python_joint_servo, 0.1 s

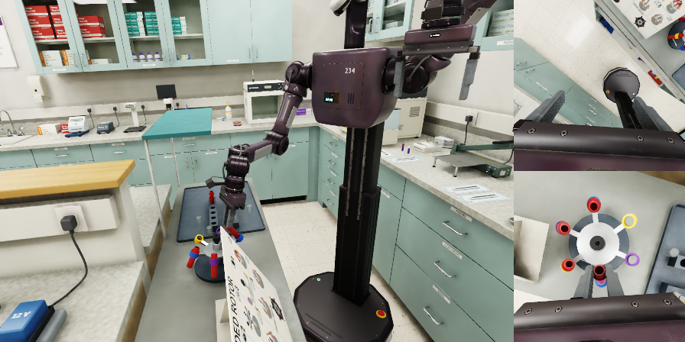R joints 21 8 -14 79 -37 -83 66, 579 -163 164, 25 -8 -96, -28 -96 1, 19. L joints -7 144 20 100 -84 54 117, 421 354 608, 0 0 -100, 0 -100 0, 110. Torso joints 941. Base. Camera 1098 518 684, -66 -66 -36, -70 72 -5
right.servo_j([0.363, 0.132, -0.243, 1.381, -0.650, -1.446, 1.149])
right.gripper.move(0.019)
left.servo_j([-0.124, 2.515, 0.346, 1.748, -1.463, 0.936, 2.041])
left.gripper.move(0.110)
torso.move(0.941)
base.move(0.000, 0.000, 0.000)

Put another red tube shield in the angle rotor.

right.servo_j([0.339, 0.154, -0.282, 1.382, -0.625, -1.408, 1.163])
right.gripper.move(0.010)
